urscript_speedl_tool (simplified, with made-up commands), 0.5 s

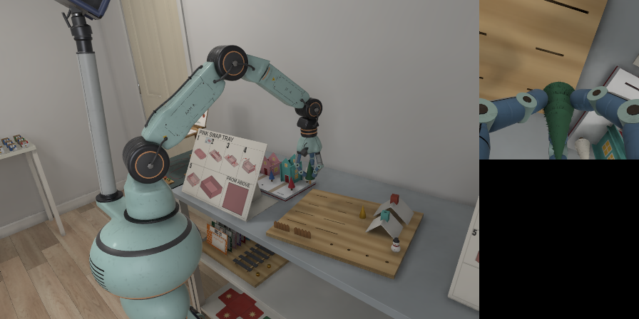R 209 561 1181, -1 100 -1, -62 0 79, 23, tips 0 -20 146, 17 10 146, -17 9 146. Base. Camera 701, -4 38 93, 99 10 0

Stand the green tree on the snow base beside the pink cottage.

speedl(in_tool([-0.036, 0.235, -0.024, 0.00, 0.01, 0.00]), a=5)
rq_move(240)
set_thumb([0.000, 0.000, 0.000])
set_index([0.000, 0.000, 0.000])
set_middle([0.000, 0.000, 0.000])
set_base([0.000, 0.000, 0.000])
